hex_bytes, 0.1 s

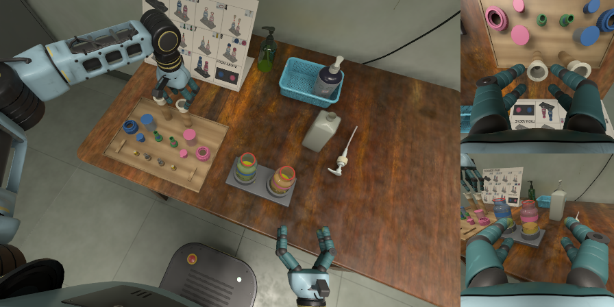R 179 579 52, 3 7 100, 100 0 -3, 81, tips 18 -49 131, 19 49 131, -19 49 131, -19 -49 131. L -146 553 433, 0 100 0, -93 0 37, 38, tips 19 27 130, 19 -26 131, -19 -26 131, -19 27 131. Base. Camera 711, 1 91 41, 100 -1 0

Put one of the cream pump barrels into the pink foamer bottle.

8008008008008008004548008008008008008008008008008008008007FF7FC861800800800BAD8007F37FD80081E7FD80081E7FD8007DE7FD800800800
